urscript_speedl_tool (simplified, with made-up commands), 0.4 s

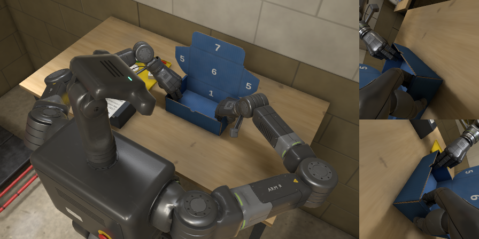R 182 965 798, 23 94 25, -82 5 57, 6, tips 14 45 124, 23 66 124, 6 66 124, -10 43 56, -22 42 51. L -25 967 933, 21 94 28, -71 -5 70, 5, tips 18 -41 123, 23 -63 124, 6 -59 125, -10 -43 56, -22 -42 51. Base. Camera 1870, 0 77 64, 100 0 0

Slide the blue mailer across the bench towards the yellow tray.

right: speedl(in_tool([-0.002, 0.001, 0.002, 0.00, 0.00, 0.00]), a=5)
right: rq_move(255)
right: set_thumb([-0.001, -0.003, 0.001])
right: set_index([0.000, 0.000, 0.000])
right: set_middle([0.000, 0.000, 0.000])
right: set_ring([0.000, 0.000, 0.000])
right: set_little([0.000, 0.000, 0.000])
left: speedl(in_tool([-0.001, 0.002, 0.002, 0.00, 0.00, 0.00]), a=5)
left: rq_move(255)
left: set_thumb([-0.001, 0.005, 0.003])
left: set_index([-0.001, -0.002, 0.001])
left: set_middle([0.000, 0.000, 0.000])
left: set_ring([0.000, 0.000, 0.000])
left: set_little([0.000, 0.000, 0.000])
set_base([0.001, 0.001, 0.000])
